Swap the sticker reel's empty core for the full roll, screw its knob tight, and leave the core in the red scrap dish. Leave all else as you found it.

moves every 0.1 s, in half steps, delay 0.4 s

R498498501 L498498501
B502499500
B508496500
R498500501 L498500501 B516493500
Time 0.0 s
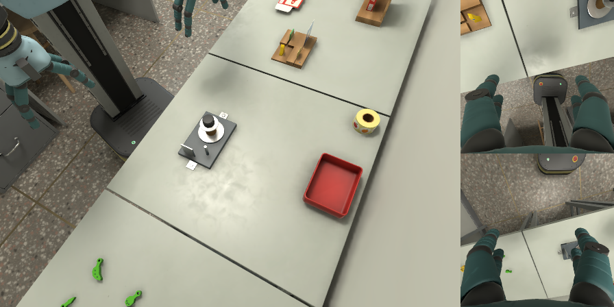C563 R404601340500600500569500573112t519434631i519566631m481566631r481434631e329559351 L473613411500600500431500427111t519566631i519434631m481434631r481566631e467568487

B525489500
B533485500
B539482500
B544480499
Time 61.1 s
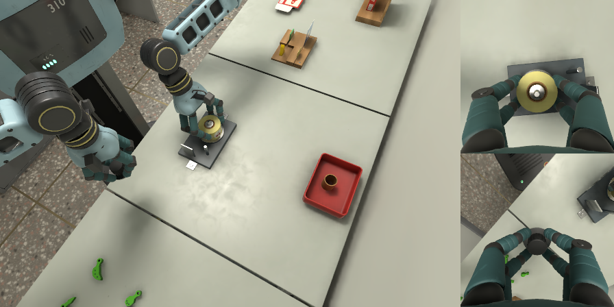C563 R431625311500600500595500531017t520484631i519518632m481515631r481484631e365574271 L474650350534591478443502418042t519529630i519470631m481471631r481528631e501587422

Lt500494499i501511498m501510498r501490498
Lt500501500i500499500m500499500r500501500
Lt500502500i500497500m500497500r500502500
Lt500504500i500496500m500496500r500504500
Lt500508500i500493500m500493500r500508500
Lt499508500i500493500m500493500r500509500
Lt499505500i500496500m500495500r500506500
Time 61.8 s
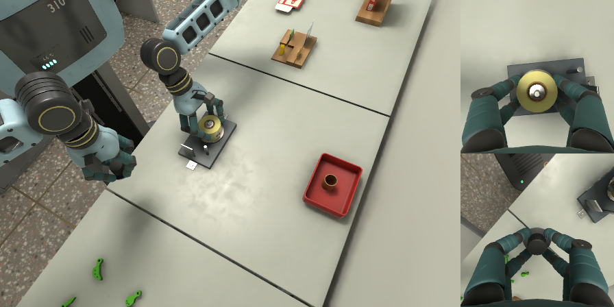C563 R431625311500600500595500531017t520484631i519518632m481515631r481484631e365574271 L474650350534591478443501418044t519530630i519469631m481470631r481530631e501587422

Li500499500r500502500
L499498498
L499496498
L498482501
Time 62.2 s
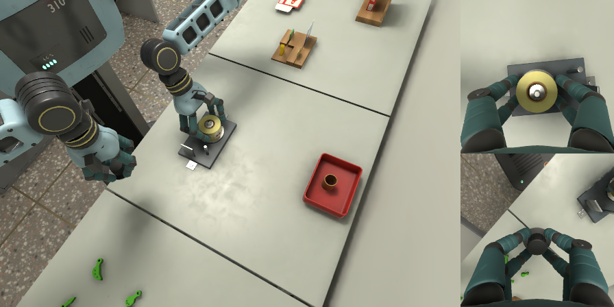C563 R431625311500600500595500531017t520484631i519518632m481515631r481484631e365574271 L474650350534591478443502418058t519537630i519463631m481464631r481536631e501587422

L498464501
L498440501e503466503
L500416500501500502500
R512500514 L516406510504500505500
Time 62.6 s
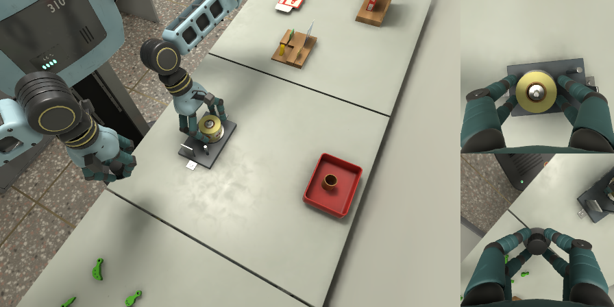C563 R431625311500600500595500531017t520484631i519518632m481515631r481484631e365574271 L474650350534591478443502418060t518538630i519462631m481462631r481538631e501587421

R532502533499498498500 L541404523505500509500
R560502556499494498500 L571426539506498510500
R580502576499492498500 L596452554505498509500
R593504588500492500500 L609476561505500509500
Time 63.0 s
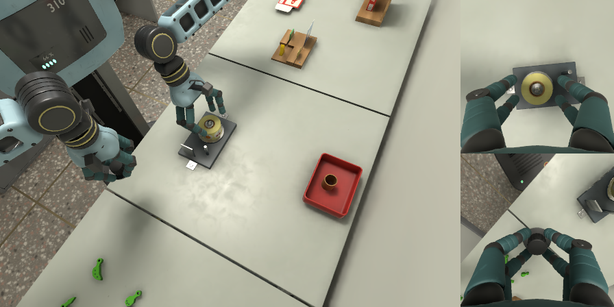C563 R431625311500600500595500531017t520484631i519518632m481515631r481484631e365574271 L474640350534591478443502418060t518538630i519462631m481462631r481538631e501582422

R600504596502492499500 L615486564505500509500
R603504599502490499500 L618490564505500509500
R604504598500490497500 L618490564504500507500
R604506598500490497500 L616490563504500507500
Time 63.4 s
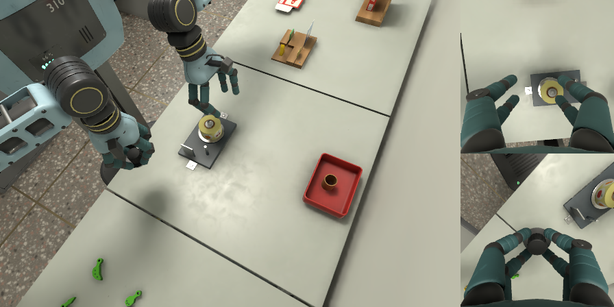C563 R441626319500600499594500534017t520484631i519518632m481515631r481484631e376574275 L486629356529594482444501417060t518538630i519462631m481462631r481538631e500578434

R601508597500490497500 L613490563505500506500
R588524585500490497500 L604490558505500506500
R569546567500490497500 L593490551504500505500
R544560541 L574492542503498503500
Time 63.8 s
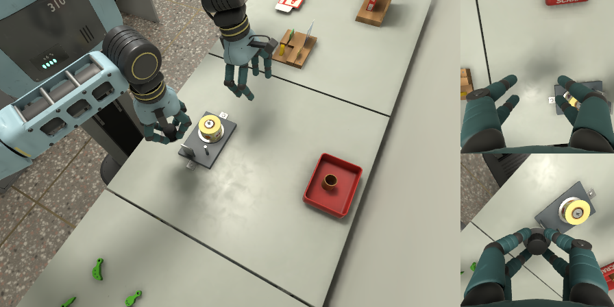C563 R458626335499600500592501539017t520484631i519518632m481515631r481484631e396574286 L506627366523596484443500418060t518538630i519462631m481462631r481538631e496579450

R520560520 L556494531504498502500
R505544506502498496500 L533496519
hold
hold
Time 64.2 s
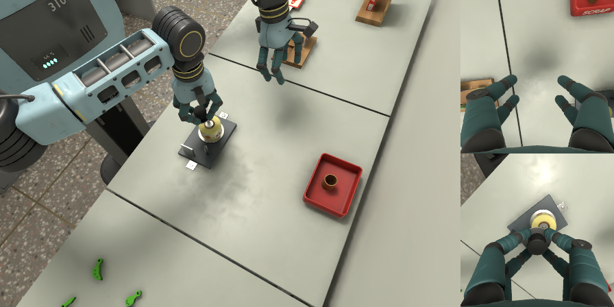C563 R473631348499600499590501544017t520484631i519518632m481515631r481484631e410576303 L524626376519597486443499418060t518538630i519462631m481462631r481538631e493580456

L498498501
hold
hold
hold
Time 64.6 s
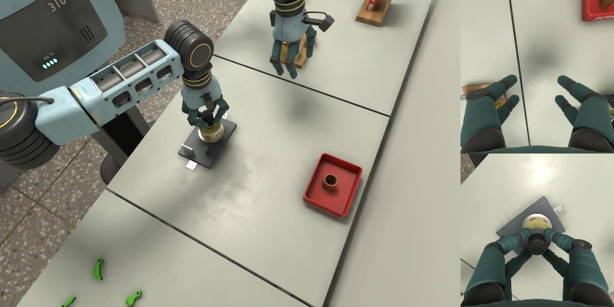C563 R475638350500600500589500545017t520484631i519518632m481515631r481484631e412580306 L530625379518598488444500417060t518538630i519462631m481462631r481538631e492580457

hold
R496498498 L496496498
hold
L496496498
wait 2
R497500500
R496504501
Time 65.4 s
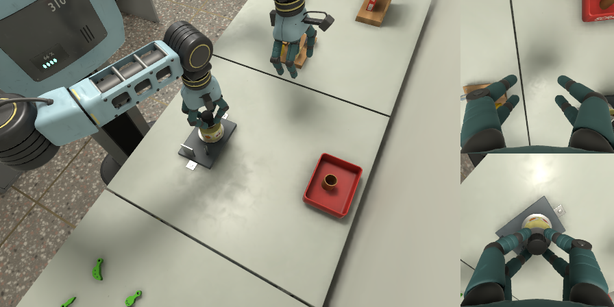C563 R475638350501600500589499545017t520484631i519518632m481515631r481484631e412580305 L530625379519597488444500417060t518538630i519462631m481462631r481538631e493580457

R496510501
R496512501
R497514500
R497514500
R496518498
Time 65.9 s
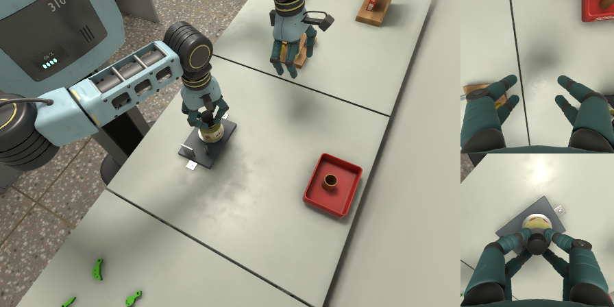C563 R475639350501600500589499545017t520484631i519518632m481515631r481484631e411580305 L530625379519597488444500417060t518538630i519462631m481462631r481538631e493580457

R497498500
hold
R497498500
hold
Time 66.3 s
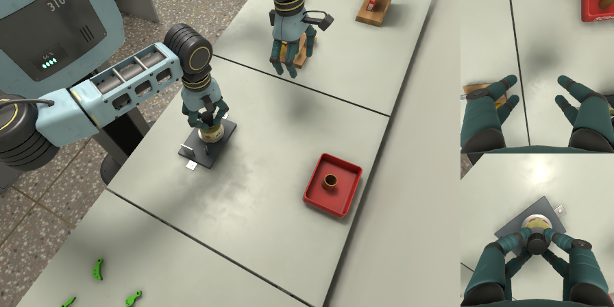C563 R475640350501600500589499545017t521484630i519518632m481514630r481485631e412581305 L529625379519597488444500417060t518538630i519462631m481462631r481538631e493580457

hold
hold
R497494500t498513495i500477490m500480491r500520491
R497492500
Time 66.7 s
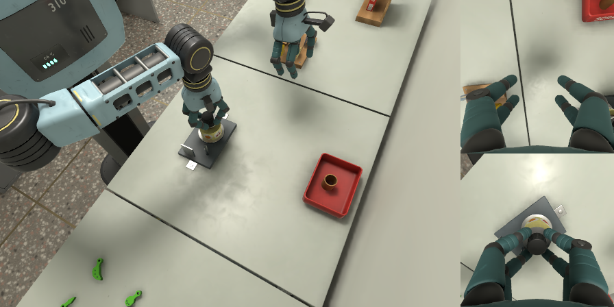C563 R475640350501600500589499545017t521484630i519517632m481514630r481485631e412581306 L530625379519597488444500417060t518538630i519462631m481462631r481538631e493580457

R497492500
hold
hold
hold
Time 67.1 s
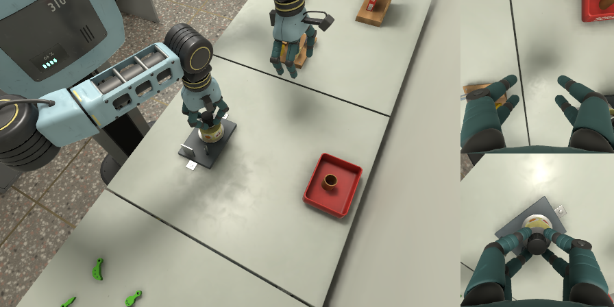C563 R475640350501600500589499545017t521484630i519517632m481514630r481485631e412581305 L530625379519597488444500417060t518538630i519462631m481462631r481538631e493580457

hold
R497502500
R496506498
R496510498
R496512498
R497514500
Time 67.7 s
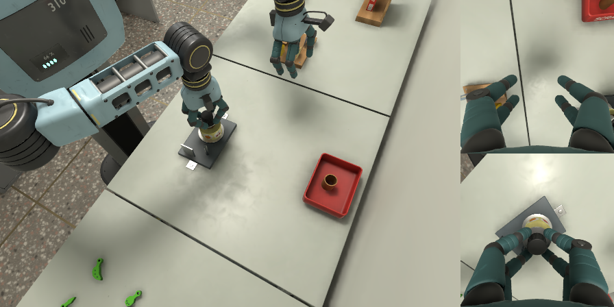C563 R475639350501600500589499545017t521484630i519517632m481514630r481485631e412580305 L530625379519597488444500417060t518538630i519462631m481462631r481538631e493580457

R497518500t498514494i500474488m500478489r500523489
R497498500t498515493i500473486m500476488r500524488
hold
hold
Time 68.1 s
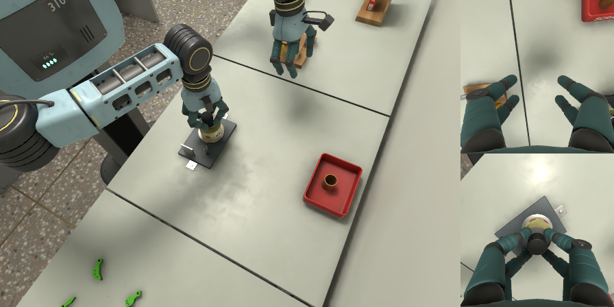C563 R475640350501600500589499545017t521484630i519517632m481514630r481485631e411581305 L529625379519597488444500417060t518538630i519462631m481462631r481538631e493580457

hold
hold
hold
R497496500
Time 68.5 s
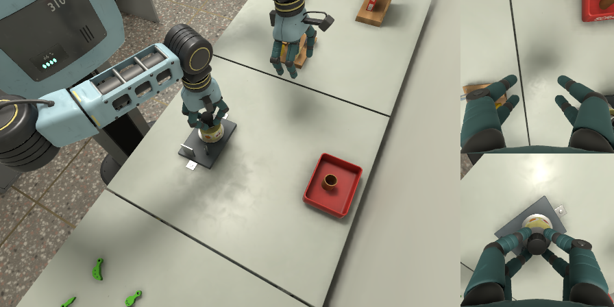C563 R475640350501600500589499545017t521484630i519517631m481514630r481485631e411581305 L530625379519597488444500417060t518538630i519462631m481462631r481538631e493580457

R497492500
hold
R497494500
hold
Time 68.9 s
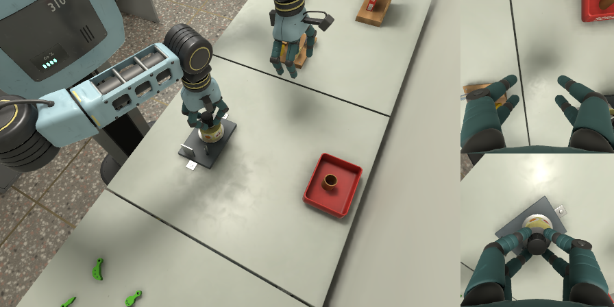C563 R475640350501600500589499545017t521484630i519517631m481514630r481485631e411581305 L530625379519597488444500417060t518538630i519462631m481462631r481538631e493580457

hold
hold
R497502500
R497506500
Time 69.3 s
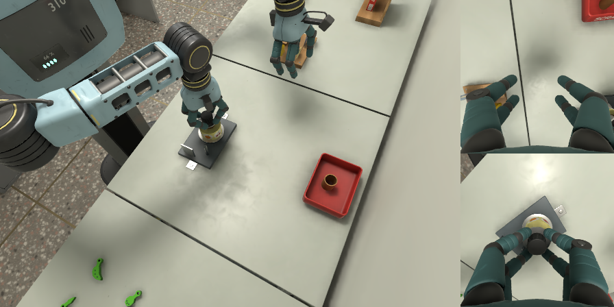C563 R475639350501600500589499545017t521484630i519517631m481514630r481485631e411580305 L530625379519597488444500417060t518538630i519462631m481462631r481538631e493580457

R497510500
R497512500
R497512500
R497516500
R497498500
hold
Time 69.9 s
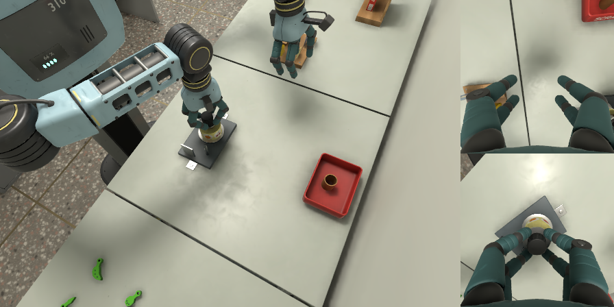C563 R475640350501600500589499545017t521484630i519517631m481514630r481485631e411581305 L530625379519597488444500417060t518538630i519462631m481462631r481538631e493580457

hold
hold
hold
hold
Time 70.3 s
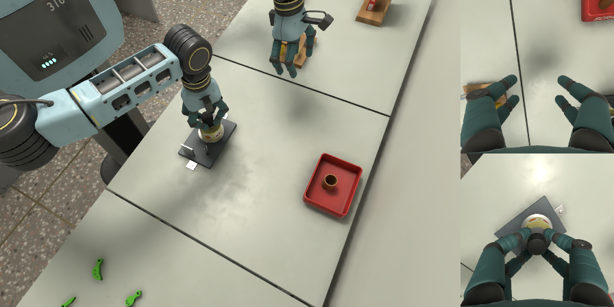C563 R475640350501600500589499545017t521484630i519517631m481514630r481485631e412581305 L529625379519597488444500417060t518538630i519462631m481462631r481538631e493580457

R497500500
R499502498
R497504500
R497506500
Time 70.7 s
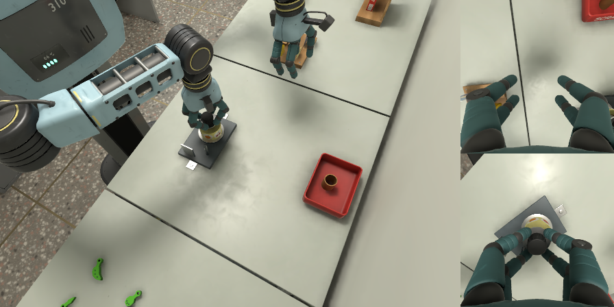C563 R475640350501600500589499545017t521484630i519517631m481514630r481485631e411581305 L530625379519597488444500417060t518538630i519462631m481462631r481538631e493580457

R497504500
hold
R496500501
R496496501
R497494500
hold
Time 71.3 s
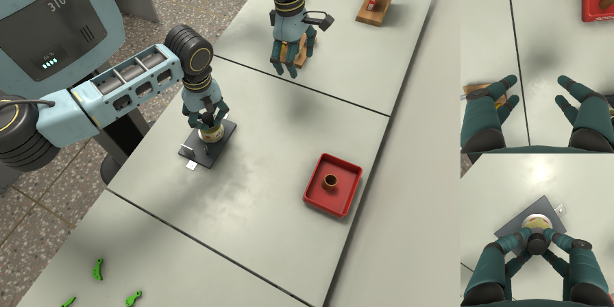C563 R475640350501600500589499545017t521484630i519517631m481514630r481485631e412581305 L530625379519597488444500417060t518538630i519462631m481462631r481538631e493580457

R497498500
R497502500
R497506500
R497506500
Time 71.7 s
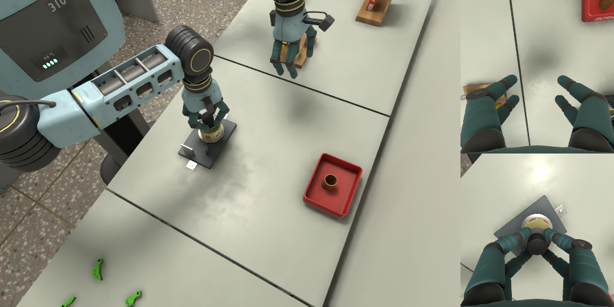C563 R475640350501600500589499545017t521484630i519517631m481514630r481485631e412581305 L530625379519597488444500417060t518538630i519462631m481462631r481538631e493580457

R497506500
R497504500
R497504500
R497504500
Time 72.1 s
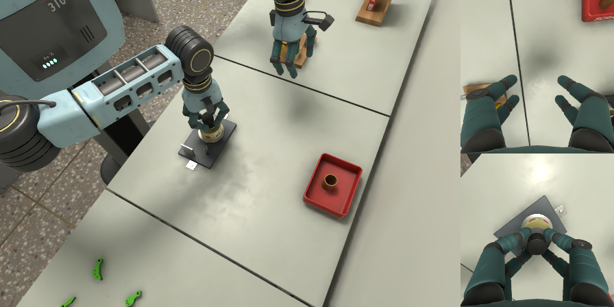C563 R475641350501600500589499545017t521484630i519517631m481514630r481485631e412581305 L530625379519597488444500417060t518538630i519462631m481462631r481538631e493580457

R496504501
R497506500
R497506500503498500500
R496508498
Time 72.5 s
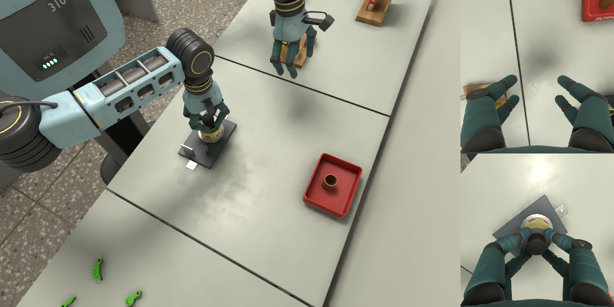C563 R475642349501600500589499545017t521484630i519517631m481514630r481485631e412582306 L530625379519597488444500417060t518538630i519462631m481462631r481538631e493580457

R496506498506498500500
R497504500504500502500
hold
R497504500500500500500
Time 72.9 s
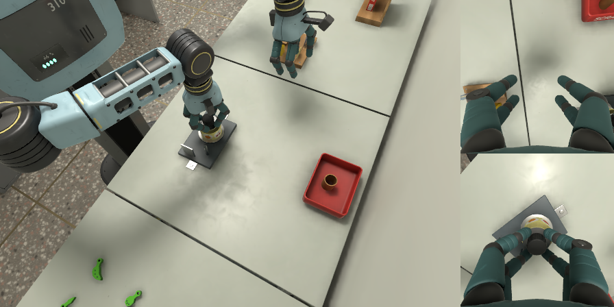C563 R475642349501600501589499545017t521484630i519517631m481514630r481485631e412582305 L529625379519597488444500417060t518538630i519462631m481462631r481538631e493580457

R497498500
hold
hold
hold
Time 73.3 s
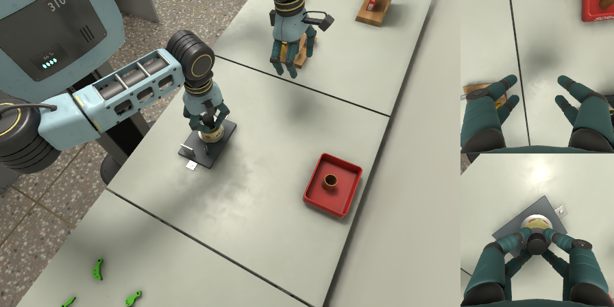C563 R475642349500600503589499546017t521484630i519517631m481514630r481485630e411582305 L530625379519597488444500417060t518538630i519462631m481462631r481538631e493580457

hold
R496500501501522502500t498512495i500478490m500481491r500520491
R496500501501544502500t498510496i500480492m500484493r500517493
R494500502503562500500
R494500502502572499500t498511496i500479491m500482492r500518492
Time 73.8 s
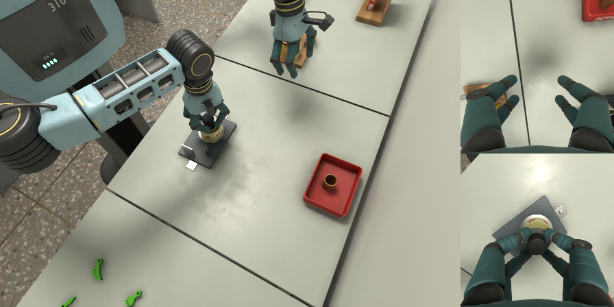C563 R475642349501600502589499546017t521484630i519517631m481514630r481485630e411582305 L530625379519597488444500417060t518538630i519462631m481462631r481538631e493580457

R494500502500594500500t498513495i500477490m500480491r500521491
R495500504501618502500t498515494i500474488m500478489r500523489
R495500504501636502500i500473487m500476488r500524488
R497500503503644500500
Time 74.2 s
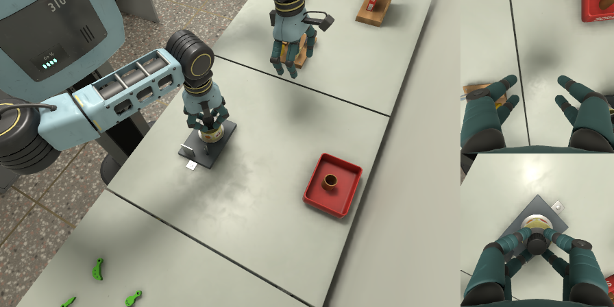C563 R475642349501600502597499523017t521484630i519517631m481514630r481485630e411582305 L530625379519597488444500417060t518538630i519462631m481462631r481538631e493580457

R497500503500646500500
R498500504500646500500
R498500504500646500500
R500500503502646499500
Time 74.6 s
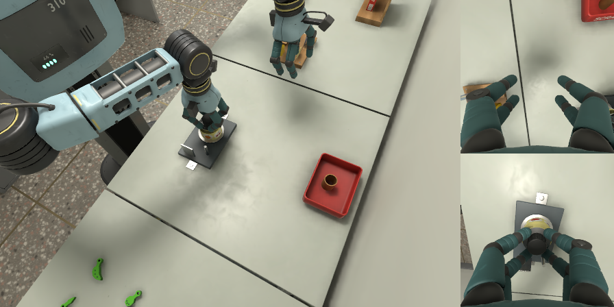C563 R475642349502600501591499459017t521484630i519517631m481514630r481485631e411581305 L530625379519597488444500417060t518538630i519462631m481462631r481538631e493580457

R500500503502648499500
R501500502500648500500
R501500502500648500500
R502500499500646500500
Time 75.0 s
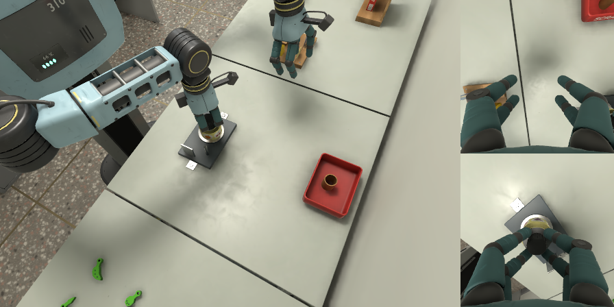C563 R474642350502600499531499405017t521484630i519517631m481514630r481485631e411581305 L529625379519597488444500417060t518538630i519462631m481462631r481538631e493580457

R502500499500646500500
R502500499500646500500
R500500497500648500500
R500500497500648500500
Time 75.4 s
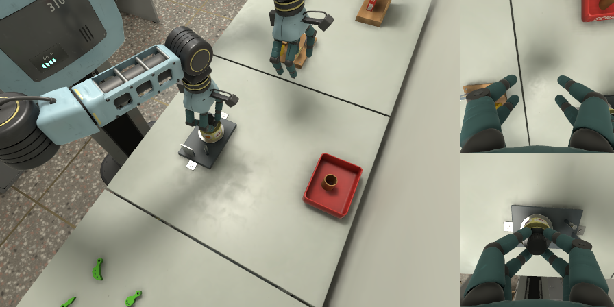C563 R474642350500600498450499413017t521484630i519517631m481514631r481485631e412580306 L529625379519597488444500417060t518538630i519462631m481462631r481538631e493580457

R500500497500648500500
R499500496498648501500
R499500496498648501500
R499500496498648501500
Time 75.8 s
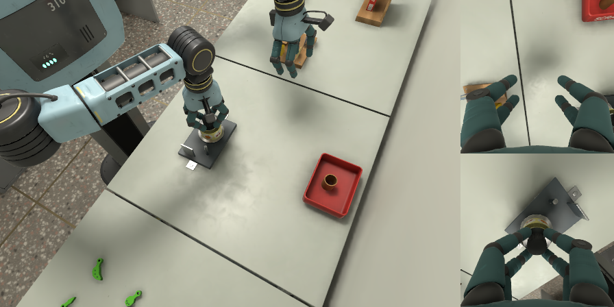C563 R474642350499600499402499479017t521484630i519517631m481514631r481485631e412580307 L530625379519597488444500417060t518538630i519462631m481462631r481538631e493580457

R496500495500646500500
R496500495500646500500
R495500497501646502500
R495500497501648502500
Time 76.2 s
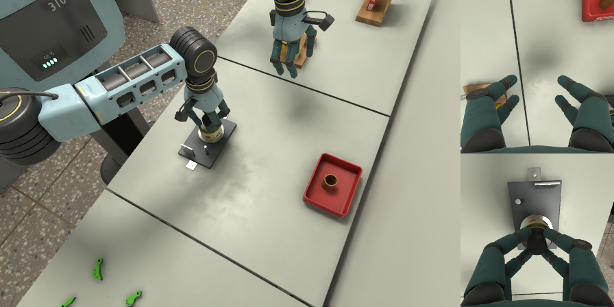C563 R475642350498600500419498558017t521484630i519517631m481514631r481485630e412579307 L530625379519597488444500417060t518538630i519462631m481462631r481538631e493580457

R495500497501648502500
R493500498500640503500
R494500500500600503500
R494500500501556502500
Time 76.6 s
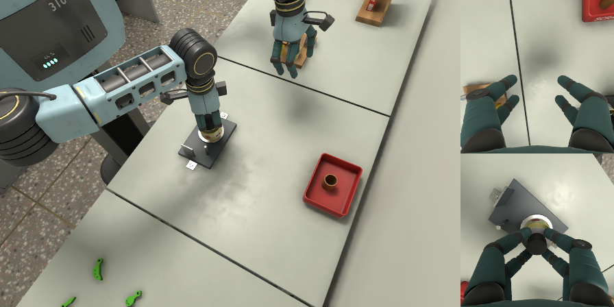C563 R475642350499600502489498599017t521484630i519517631m481514631r481485630e412578307 L530625379519597488444500417060t518538630i519462631m481462631r481538631e493580457

hold
hold
hold
hold
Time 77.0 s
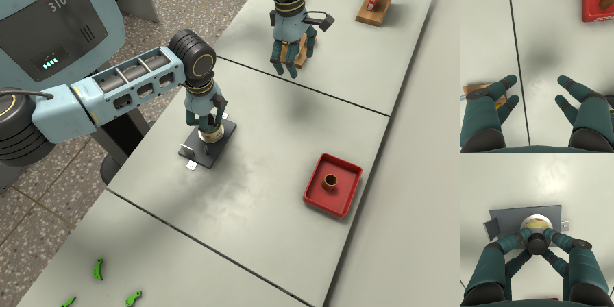C563 R475642350499600502556498583017t521484630i519517631m481514631r481485630e412577306 L530625379519597488444500417060t518538630i519462631m481462631r481538631e493580457

R497498500500500500500
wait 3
R496500501500498500500t499514494i500475488m500478489r500523489
R493500501500496500500t499508497i500484493m500487494r500514494
R493498501500488500500t499499500i500497498m500501499r500501499
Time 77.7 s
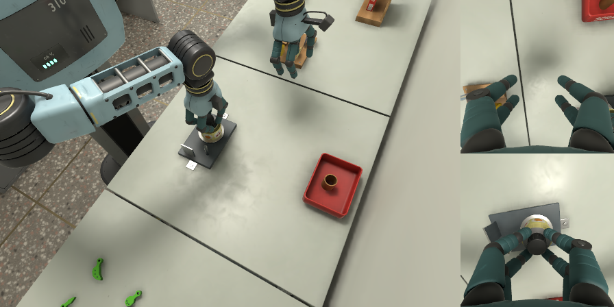C563 R475642350500600502561498579017t521484630i519517631m481514631r481485630e412577306 L530625379519597488444500417060t518538630i519462631m481462631r481538631e493580457

R493498501501476502500t499494501i500504500m500507501r500494501
R494498502501450502500t499493501i500505500m500508501r500493501
R496498501500422500500t498494501m500508501r500492501
R497498500502392499500t498498500i500503500m500504500
R499498498502372499500t499500500i500501500m500501500r500498500
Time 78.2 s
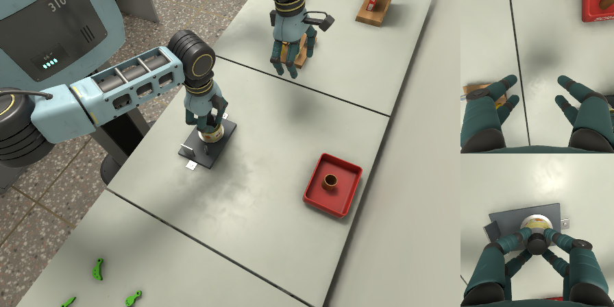C563 R475642350500600502558498582017t521484630i519518631m481515630r481485630e412577306 L530625379519597488444500417060t518538630i519462631m481462631r481538631e493580457

R499498498500360500500r500501500
R497498500499356498500
R498500501499354498500
R497500503500354497500
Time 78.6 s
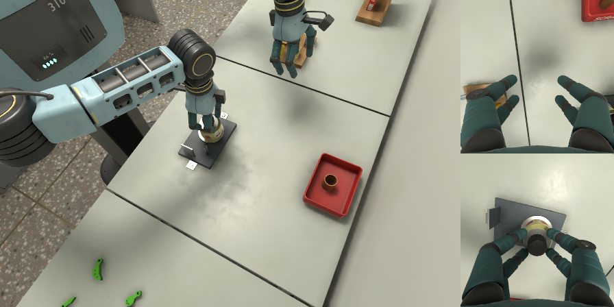C563 R475642350498600502516498599028t519478631i519522631m481522631r481477631e412578306 L530625379519597488444500417060t518538630i519462631m481462631r481538631e493580457

R496500501502354499500
R497498500500354500500
R497498500499354498500
R497498500499354498500
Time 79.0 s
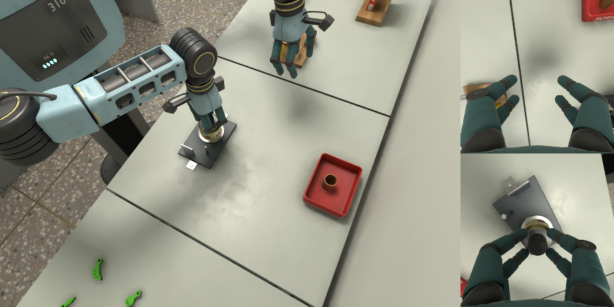C563 R475642350498600501447498585028t519478631i519522631m481522631r481478631e412579307 L530625379519597488444500417060t518538630i519462631m481462631r481538631e493580457

R496498501502354499500
R497498500502354499500
R497500500502354499500
R497500500500354497500
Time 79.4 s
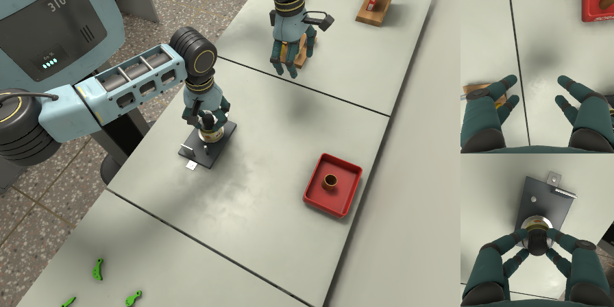C563 R475642350498600499400498507028t519478631i519522631m481522631r481478631e412579307 L530625379519597488444500417060t518538630i519462631m481462631r481538631e493580457

R497500500499354498500
R497498500499354498500
R496498498500354500500
R496498498502354499500
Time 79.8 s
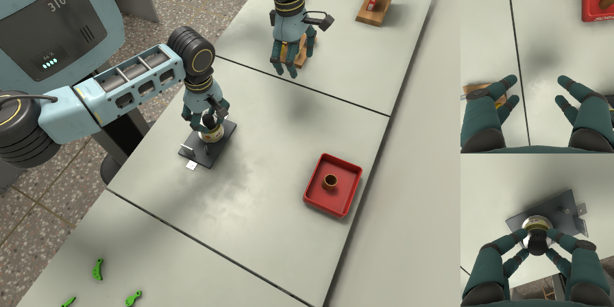C563 R475642350500600499428499431028t519478631i519522631m481522631r481478631e412580307 L530625379519597488444500417060t518538630i519462631m481462631r481538631e493580457

R496500498502354499500
R497500500502354499500
R497498500500354500500
R497498500500354500500
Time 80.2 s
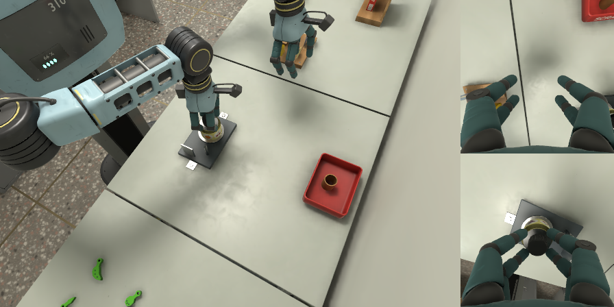C563 R475642350502600499503499400028t519478631i519522631m481522631r481478631e412580306 L530625379519597488444500417060t518538630i519462631m481462631r481538631e493580457

R497498500499354498500
R497500500502352499500
R497500500502352499500
R497502500500360500500
